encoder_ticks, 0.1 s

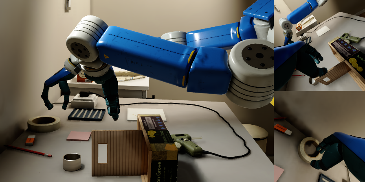R joints 58 50 -44 50 52 -59 31, 759 -420 830, -3 1 -100, 94 -34 -4, 36, tips 15 21 124, 21 72 126, 4 72 125. L joints 75 15 -38 44 92 -93 -55, 617 -45 919, -22 3 -98, 13 99 0, 26, tips 15 -26 124, 21 -67 126, 4 -68 125. Torso joints 531. Base. Camera 742 730 1167, -22 -95 -24, -98 22 3
2710,2612,1547,2619,2642,1376,2404,36,15,21,124,21,72,126,4,72,125,2907,2215,1616,2543,3098,992,1419,26,15,-26,124,21,-67,126,4,-68,125,531,0,0,2048

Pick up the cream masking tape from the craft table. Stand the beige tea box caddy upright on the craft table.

2701,2584,1540,2595,2626,1402,2413,36,15,21,124,21,72,126,4,72,125,2847,2225,1606,2588,3080,1016,1419,26,15,-26,124,21,-67,126,4,-67,125,531,0,0,2048
